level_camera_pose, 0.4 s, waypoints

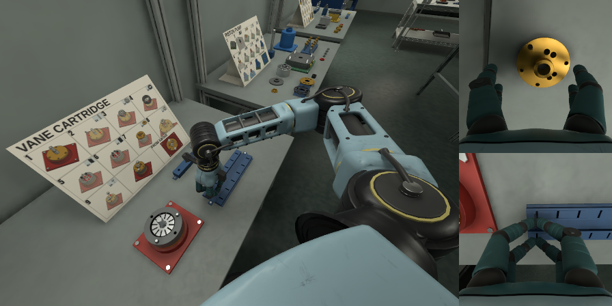R -57 517 290, 0 100 0, 51 0 86, 0, tips 18 -7 130, 19 7 131, -19 6 130, -19 -5 130. L -581 524 -182, 0 100 0, 18 0 98, 112, tips 18 66 131, 19 -66 132, -19 -66 132, -19 66 131. Base. Camera 572, 0 76 65, 100 0 0
R486629322500600500551500586000t500500500i500500500m500500500r500500500 L355631204500600500518500598112t500500500i500500500m500500500r500500500 B500500500

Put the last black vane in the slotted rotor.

R469607294500600500550500586000t500508496i500488494m500488494r500512494 Li500499500
